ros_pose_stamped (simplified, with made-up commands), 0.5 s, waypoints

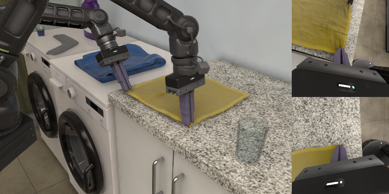R 257 -669 916, -7 -13 -99, -87 49 0, 4. L 398 -418 919, -28 -52 -81, -88 48 0, 4. Camera -458 -797 1361, 84 30 -46, 33 -94 -1
right_pose: {position: {x: 0.2571, y: -0.6692, z: 0.9163}, orientation: {x: 0.505, y: -0.860, z: 0.038, w: 0.061}}
right_gripper: {position: 0.0037}
left_pose: {position: {x: 0.3979, y: -0.4183, z: 0.9193}, orientation: {x: 0.484, y: -0.819, z: 0.158, w: 0.266}}
left_gripper: {position: 0.0038}

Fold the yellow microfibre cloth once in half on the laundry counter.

right_pose: {position: {x: 0.2493, y: -0.6660, z: 0.9373}, orientation: {x: 0.505, y: -0.860, z: 0.038, w: 0.062}}
right_gripper: {position: 0.0000}
left_pose: {position: {x: 0.3895, y: -0.4145, z: 0.9378}, orientation: {x: 0.485, y: -0.820, z: 0.154, w: 0.261}}
left_gripper: {position: 0.0000}
